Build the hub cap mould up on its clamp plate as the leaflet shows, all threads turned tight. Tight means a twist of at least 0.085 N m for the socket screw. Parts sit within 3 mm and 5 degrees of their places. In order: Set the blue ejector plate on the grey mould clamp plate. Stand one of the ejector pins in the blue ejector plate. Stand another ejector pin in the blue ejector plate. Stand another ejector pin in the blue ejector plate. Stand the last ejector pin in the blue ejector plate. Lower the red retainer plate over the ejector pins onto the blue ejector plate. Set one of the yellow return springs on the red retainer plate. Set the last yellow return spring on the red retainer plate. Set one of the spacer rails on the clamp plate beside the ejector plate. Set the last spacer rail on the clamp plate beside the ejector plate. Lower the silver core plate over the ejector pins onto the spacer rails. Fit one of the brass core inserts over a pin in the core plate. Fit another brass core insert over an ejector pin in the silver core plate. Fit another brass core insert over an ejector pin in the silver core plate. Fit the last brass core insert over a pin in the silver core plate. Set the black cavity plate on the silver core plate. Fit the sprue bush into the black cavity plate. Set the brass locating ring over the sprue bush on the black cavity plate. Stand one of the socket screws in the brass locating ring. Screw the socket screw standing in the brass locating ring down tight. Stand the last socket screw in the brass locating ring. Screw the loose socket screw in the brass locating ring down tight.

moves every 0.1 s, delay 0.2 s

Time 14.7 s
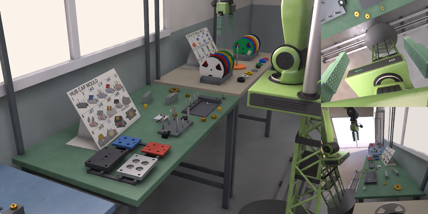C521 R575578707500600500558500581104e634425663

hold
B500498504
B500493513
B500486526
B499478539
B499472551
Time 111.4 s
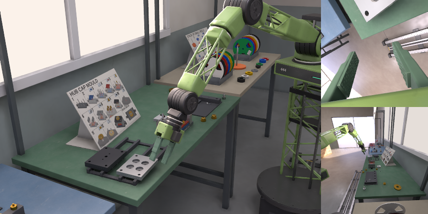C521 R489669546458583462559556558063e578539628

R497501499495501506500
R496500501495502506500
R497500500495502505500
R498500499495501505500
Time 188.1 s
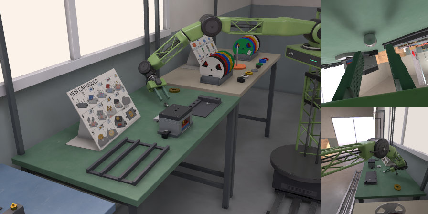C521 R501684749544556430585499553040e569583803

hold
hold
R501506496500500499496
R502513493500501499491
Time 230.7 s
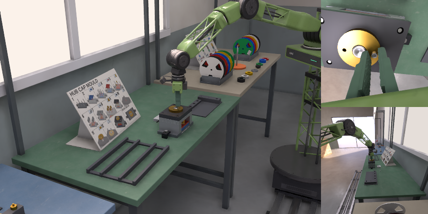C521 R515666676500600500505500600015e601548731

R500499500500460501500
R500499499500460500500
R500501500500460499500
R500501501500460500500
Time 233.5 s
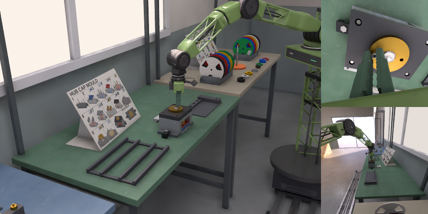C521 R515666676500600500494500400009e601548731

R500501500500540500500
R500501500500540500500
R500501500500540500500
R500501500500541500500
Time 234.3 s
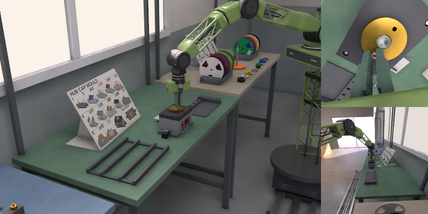C521 R515666675500600500404500471009e601548731

R500500500500541500500
R500500501500541500500
R500500501500540500500
R501500501500540500500
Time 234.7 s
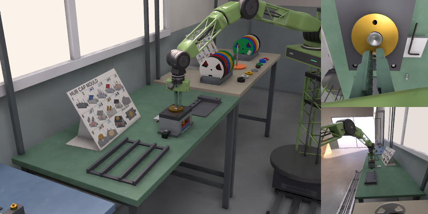C521 R515666675500600500405500532009e601548731

R500500500500540500500
R500500500500540499500
R500500500500541499500
R500500500500541500500
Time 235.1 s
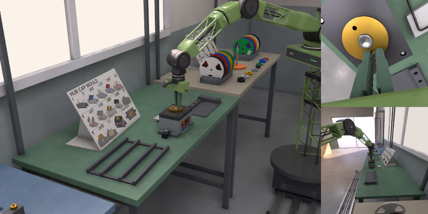C521 R515666676500600500440500580008e601548731

R500500500500540500500
R500500500500540500500
R500500500500540500500
R500500500500540500500
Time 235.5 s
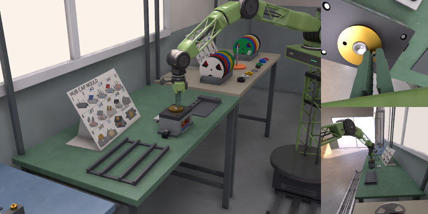C521 R515666676500600500496500600008e601548731

R500500500500541500500
R500500500500541500500
R500500500500540500500
R500500500500540500500
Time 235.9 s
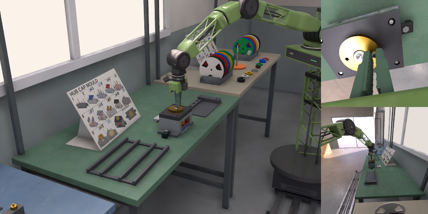C521 R515666676500600500548500588008e601548731

R500500500500540500500
R500500500500540500500
R500500500500541500500
R500500500500541500500
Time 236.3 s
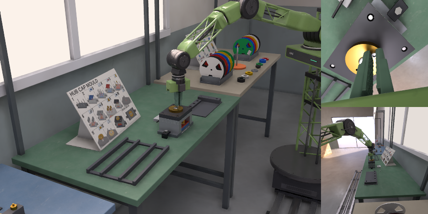C521 R515666676500600500592500538008e601548731

R500500500500540500500
R500500500500540500500
R500500500500540499500
R500500500500540499500
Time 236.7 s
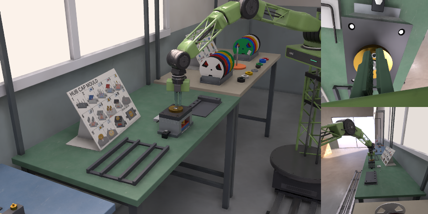C521 R515666676500600500598500478008e601548731

R500500500500536500510
R500500500500521501507
hold
hold
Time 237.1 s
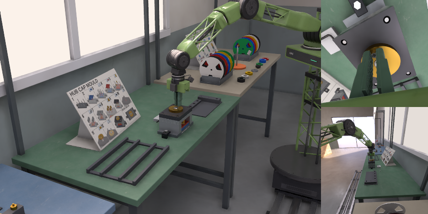C521 R515666676500600500572500431013e601548731

hold
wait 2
R500500500500483500500
R500500501500466500500
R500500501500460500500
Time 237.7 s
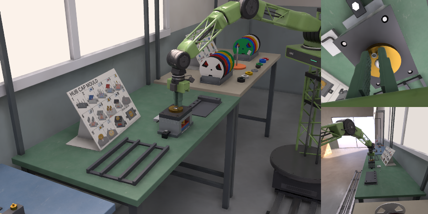C521 R515666676500600500571500429015e601548731

R500500500500460500500
R500500500500460500500
R500500500500460500500
R500500500500459500500
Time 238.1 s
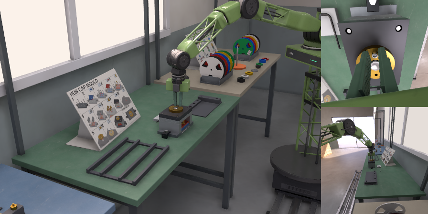C521 R515666676500600500597500477015e601548731

R500500500500459500500
R500500500500460500500
R500500500500460500500
R500500500500460500500
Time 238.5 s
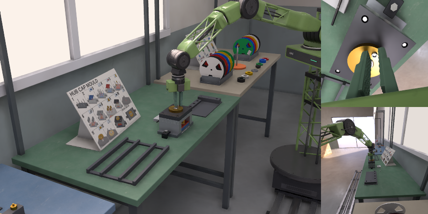C521 R515666676500600500593500537015e601548731

R500500500500460500500
R500500500500459500500
R500500500500459500500
R500500500500460500500
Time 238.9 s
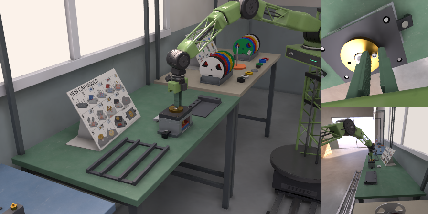C521 R515666676500600500555500583015e601548731

R500500500500460501500
R500500500500460501500
R500500500500460500500
R500500500501459500500
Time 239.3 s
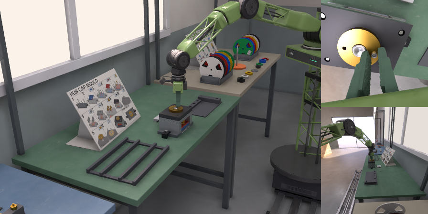C521 R515666676500600500497500600015e601548731

R500501500501459500500
R501500500500460500500
R500500500500460500500
R500499500500460500500
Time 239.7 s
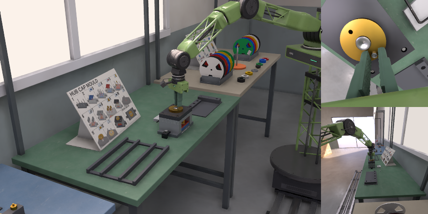C521 R515666676500600500440500580015e601548731

R500500500500460500500
R500501500500460500500
R500500500500459500500
R500500500500459500500
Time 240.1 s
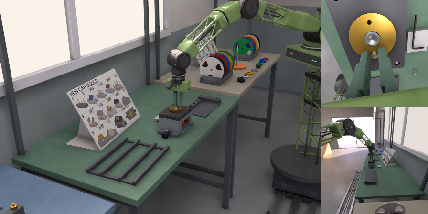C521 R515666676500600500405500532015e601548731

R500500500500460500500
R500500500500460500500
R500500500500460500500
R500500500500460500500
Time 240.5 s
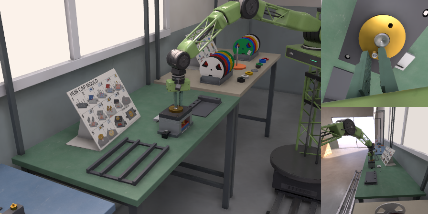C521 R515666676500600500404500472015e601548731

R500500500500459500500
R500500500500459500500
R500500500500460500500
R500500500500460500500
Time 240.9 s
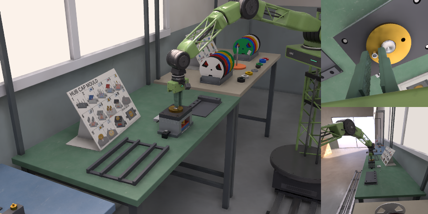C521 R515666676500600500437500422015e601548731

R500500500500460500500
R500500500500460501500
R500500500500464501485
R500500500500480500500
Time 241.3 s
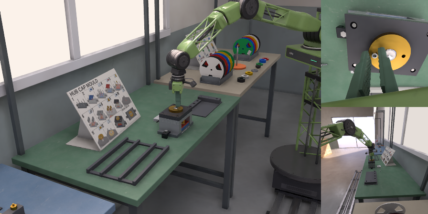C521 R515666676500600500493500400015e601548731

R500500500500494499500
hold
hold
hold
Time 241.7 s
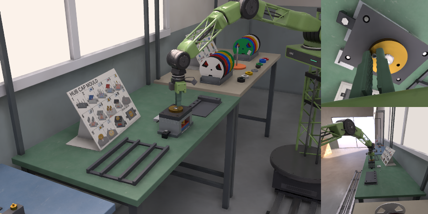C521 R515666676500600500526500403009e601548731

hold
R500500500500517500500
R500500500500534500500
R500500500500540500500
R500500500500540500500
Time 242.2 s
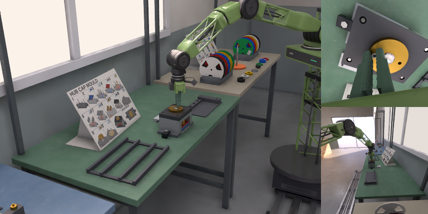C521 R515666676500600500509500400009e601548731

R500500500500540500500
R500500500500540500500
R500500501500541500500
R500500501500541500500
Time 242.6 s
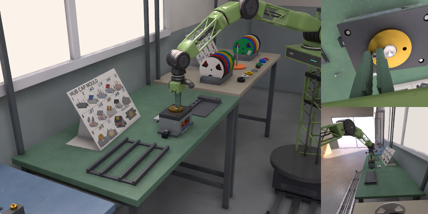C521 R515666676500600500451500413009e601548731

R500500501500540500500
R500500501500540500500
R500500501500540500500
R500500501500540500500
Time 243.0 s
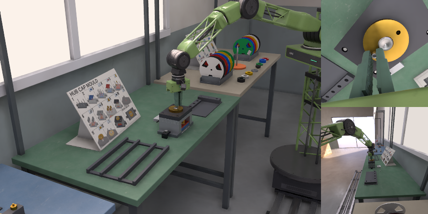C521 R515666675500600499410500457009e601548731

R500500501501540500500
R500500501501541500500
R500500501500541500500
R500500501500540500500
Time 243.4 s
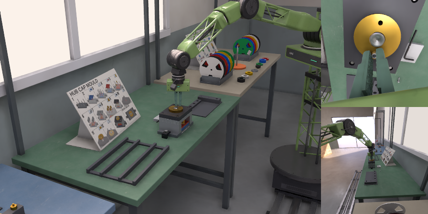C521 R515666676500600500401500516009e601548731

R500500501500540499500
R501500500500540500500
R501500500500540500500
R501500500500541500500
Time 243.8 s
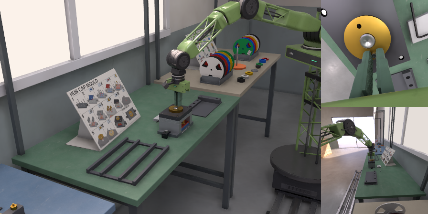C521 R515666676500600500428500570009e601548731

R500500501500541499500
R500500501500540500500
R500500500500540500500
R501500500500540500500
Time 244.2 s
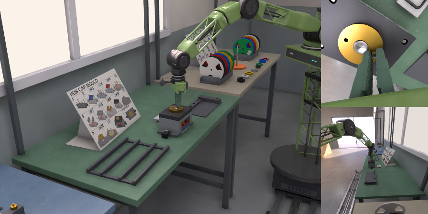C521 R515666676500600500481500598009e601548731

R501500500500540500500
R500500500500540500500
R500500500500541500500
R500499500500541500500
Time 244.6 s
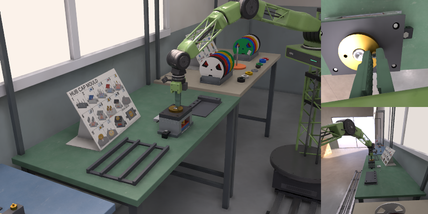C521 R515666676500600500540500591009e601548731

R500499500500540500500
R500499500499540500500
R500499500499540500500
R500499500500540500500
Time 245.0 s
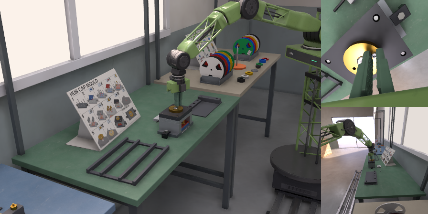C521 R515666676500600500586500552009e601548731

R500499500500541500500
R500499500500541500500
R500499500500540500500
R500499500500540500500
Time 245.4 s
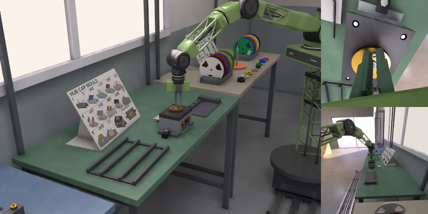C521 R515666676500600500600500501009e601548731

R500499500500540500500
R500499500500535500510
R500499500500520500506
R500499500500507500500
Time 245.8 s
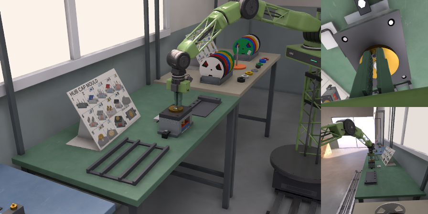C521 R515666676500600500579500438009e601548731

hold
hold
hold
hold
R500501500500483500500
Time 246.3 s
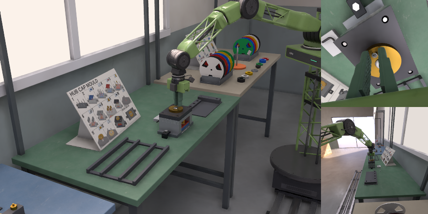C521 R515666676500600500571500429015e601548731

R500501500500466500500
R500500500500460500500
R500499500500460500500
R500500500500460500500
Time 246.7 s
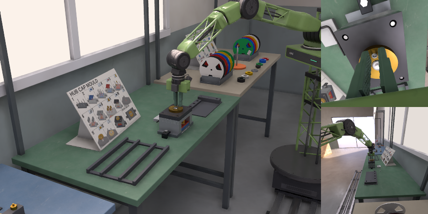C521 R515666676500600500586500449015e601548731

R500500500500460500500
R500500500500460500500
R500500500500460500500
R500500500500460500500
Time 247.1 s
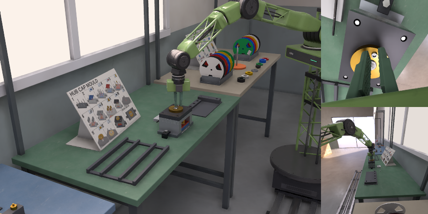C521 R515666676500600500599500515015e601548731

R500500500500460500500
R500500500500460500500
R500500500500460500500
R500500500500460500500
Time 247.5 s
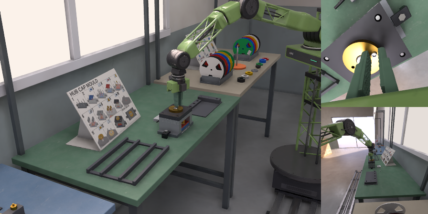C521 R515666676500600500573500568015e601548731

R500500500500460500500
R500500500500460500500
R500500500500460500500
R500500500500460500500
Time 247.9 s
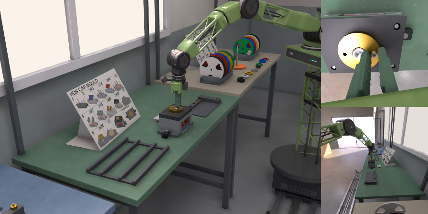C521 R515666676500600500521500598015e601548731

R500500500500460500500
R500500500500460500500
R500500500500460500500
R500500500500460500500
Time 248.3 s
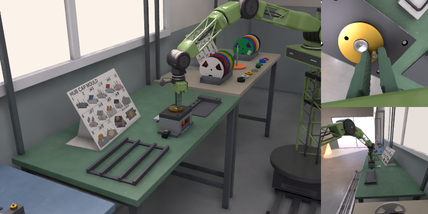C521 R515666676500600500462500593015e601548731

R500500500500460500500
R500500500500460500500
R500500500500460500500
R500500500500460500500
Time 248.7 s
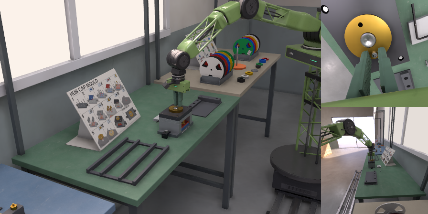C521 R515666676500600500416500555015e601548731

R500500500500460500500
R500500500500460501500
R500501500500460501500
R500500500500460500500
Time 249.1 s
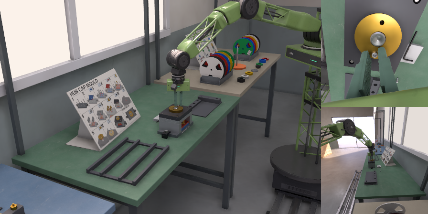C521 R515666676500600500400500497015e601548731

R499500500500461500500
R500500500500462500500
R501500500500473500500
hold
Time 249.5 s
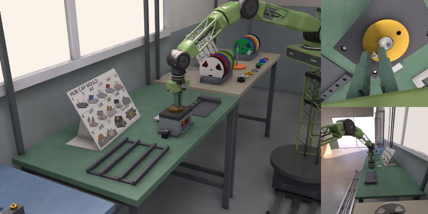C521 R515666676500600500419500442015e601548731

hold
hold
R500500500500500500485
R500500500500503500500
R500500500500517500500
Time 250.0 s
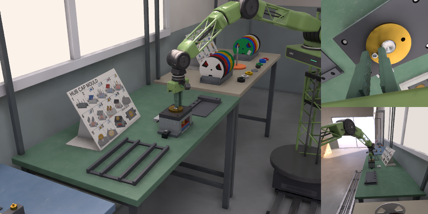C521 R515666676500600500430500429015e601548731

R500500500500532500500
R500500500500540500500
R500500500500541500500
R500500500500541500500
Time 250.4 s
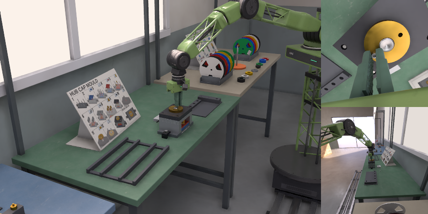C521 R515666676500600500414500448008e601548731

R500500500500541500500
R500500500500541500500
R500500500500541500500
R500500500500540500500
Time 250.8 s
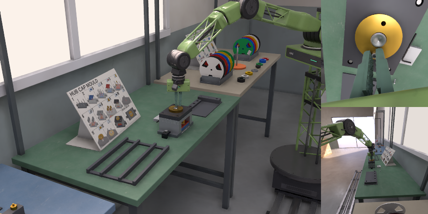C521 R515666676500600500400500500008e601548731

R500500500500540500500
R500500500500541500500
R500500500500541499500
R500500500500541500500
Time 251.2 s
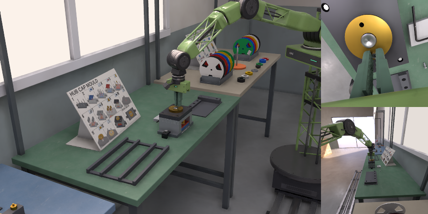C521 R515666676499600500423500563008e601548731

R500500500500541500500
R500500500500538500500
R500500500500524500500
hold
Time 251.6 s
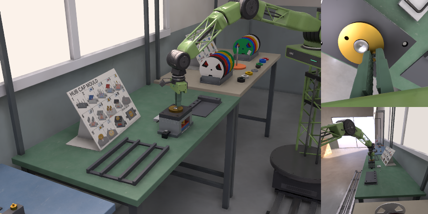C521 R515666676500600500474500597008e601549731

hold
hold
R500500500500517500500
R500500500500534500500
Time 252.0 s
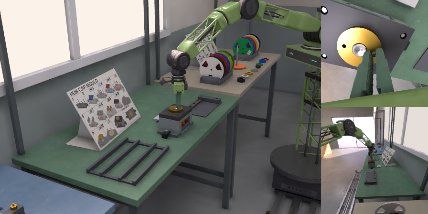C521 R515666676500600500495500600008e601549731

R500500500500533500500
R500499500500518500500
hold
hold
